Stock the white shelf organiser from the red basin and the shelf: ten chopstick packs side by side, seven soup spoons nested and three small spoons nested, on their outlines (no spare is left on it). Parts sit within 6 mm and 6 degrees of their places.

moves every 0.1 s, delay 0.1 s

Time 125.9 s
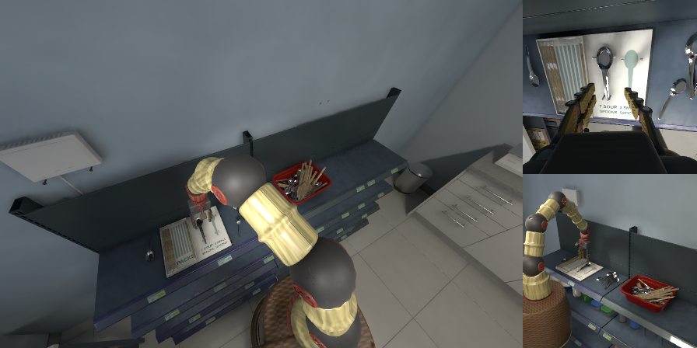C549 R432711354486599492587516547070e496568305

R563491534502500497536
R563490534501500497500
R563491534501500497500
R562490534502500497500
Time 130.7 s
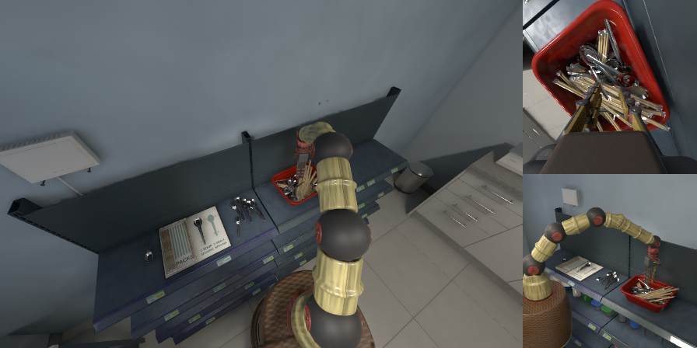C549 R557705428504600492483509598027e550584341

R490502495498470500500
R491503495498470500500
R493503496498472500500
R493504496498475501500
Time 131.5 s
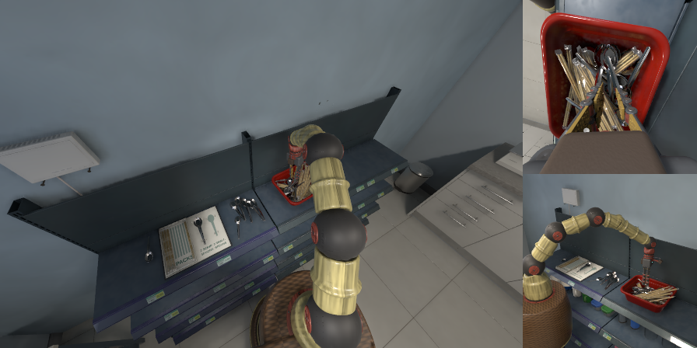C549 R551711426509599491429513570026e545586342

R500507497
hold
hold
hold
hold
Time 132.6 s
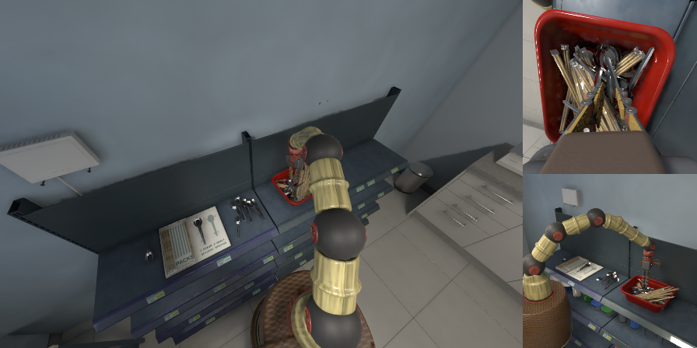C549 R551714425509599491429513570026e545587342

R502507499501500503500
R504515499501500505500
R505521497501500505500
R503520498501500504500
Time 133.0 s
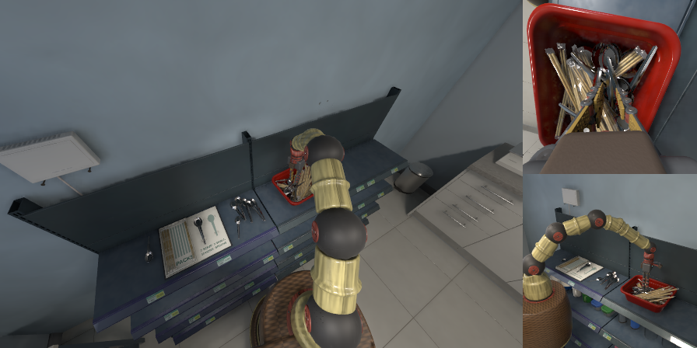C549 R552719425504600492429508570026e548590344

R501517497
R500511498
hold
R499504497500500500483
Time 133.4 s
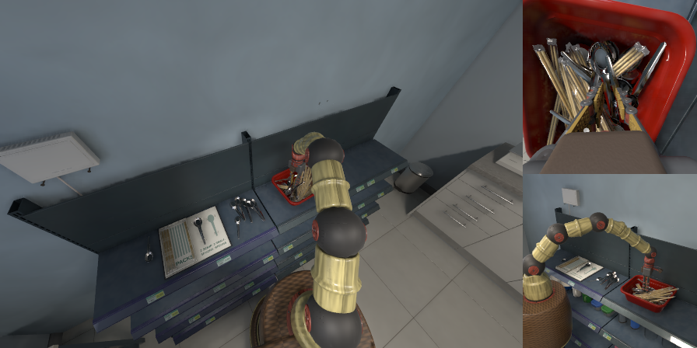C549 R553724426502600493429506570026e549592345

hold
hold
hold
hold
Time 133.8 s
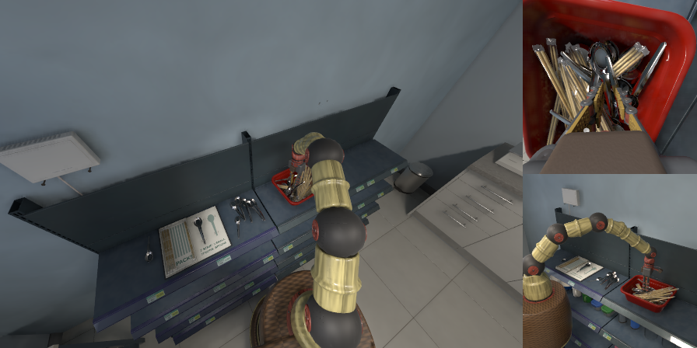C549 R553724426501600493429506570021e549593345

hold
hold
hold
hold
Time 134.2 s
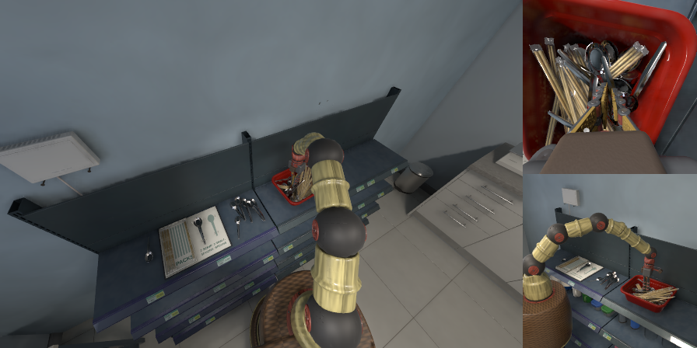C549 R553724425501600493429506570007e549593345

hold
R500498498500500500500
hold
hold
hold
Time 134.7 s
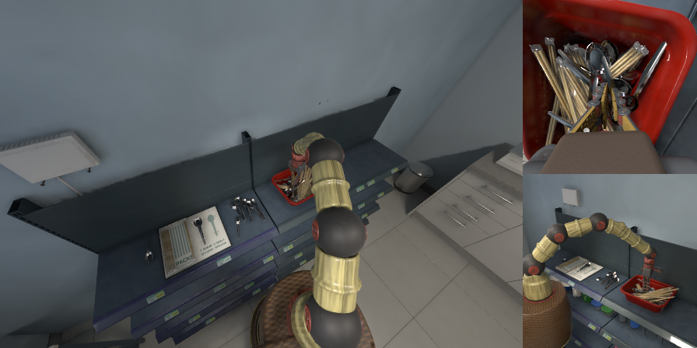C549 R553724425501600493429506570008e549593345

R500498499500500500518
hold
hold
hold
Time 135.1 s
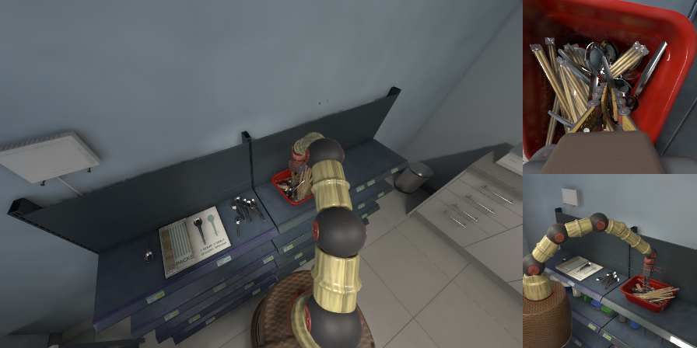C549 R553724425501600493429506570012e549593345

R499499498
hold
R499497498
R499490497500500499500
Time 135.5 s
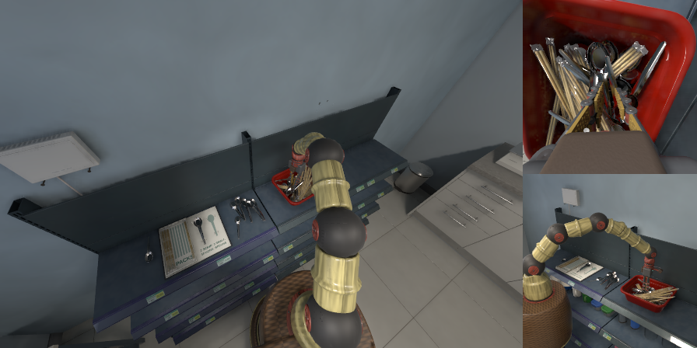C549 R553724425501600493429506570025e549592345

R499481498
R499472500
R500469501
R500473501
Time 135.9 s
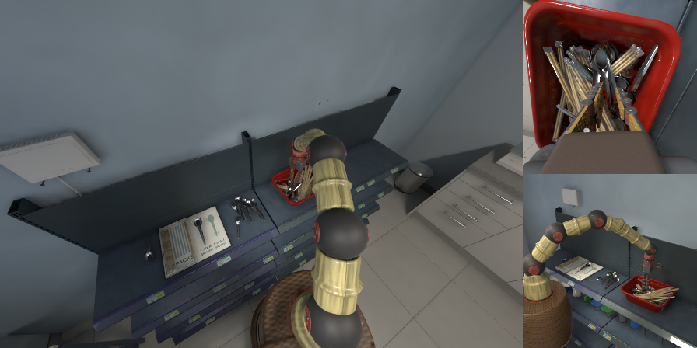C549 R553715425502600493429506570026e548587342

R499481500
hold
hold
hold
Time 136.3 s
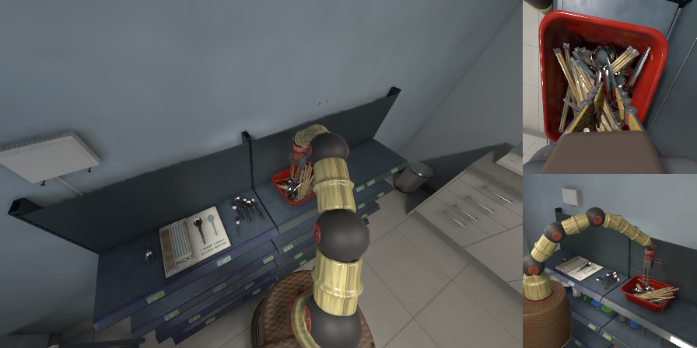C549 R552710426502600493429507570026e548585341

hold
R500488498
R501479499500501500540
R504476500500508500540
